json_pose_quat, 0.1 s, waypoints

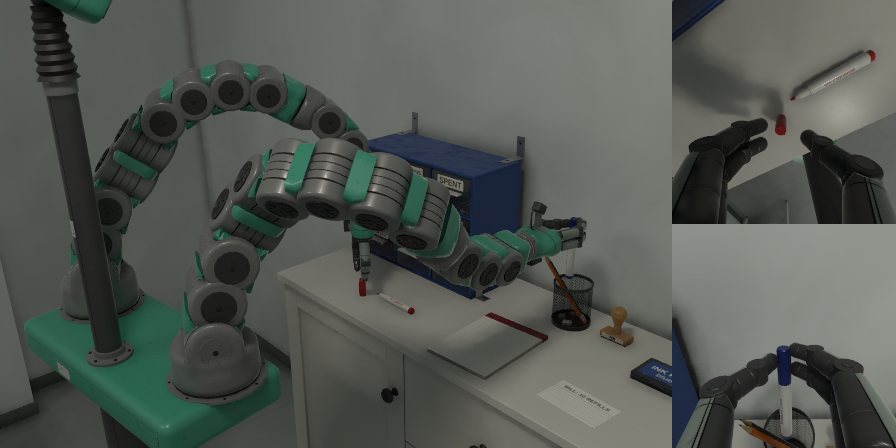R 712 -549 232, 99 -10 -1, -10 -99 0, 10, tips 0 -14 145, 12 13 146, -12 13 146. L 539 -125 70, 0 0 -100, -64 -77 0, 35, tips 0 27 145, 12 -26 147, -12 -26 147. Camera -593 -1223 820, 64 67 -37, 71 -70 -5
{"right": {"position": [0.712, -0.549, 0.232], "rotation": [0.037, 0.709, -0.035, 0.703], "gripper": 0.010, "thumb": [0.000, -0.014, 0.145], "index": [0.012, 0.013, 0.146], "middle": [-0.012, 0.013, 0.146]}, "left": {"position": [0.539, -0.125, 0.070], "rotation": [0.002, -0.940, 0.341, 0.001], "gripper": 0.035, "thumb": [0.000, 0.027, 0.145], "index": [0.012, -0.026, 0.147], "middle": [-0.012, -0.026, 0.147]}}

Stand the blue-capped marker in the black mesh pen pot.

{"right": {"position": [0.716, -0.563, 0.230], "rotation": [0.043, 0.707, -0.041, 0.704], "gripper": 0.000, "thumb": [0.000, -0.003, 0.140], "index": [0.012, 0.004, 0.143], "middle": [-0.012, 0.004, 0.143]}, "left": {"position": [0.539, -0.125, 0.071], "rotation": [-0.001, -0.942, 0.337, 0.002], "gripper": 0.036, "index": [0.012, -0.026, 0.146], "middle": [-0.012, -0.026, 0.146]}}
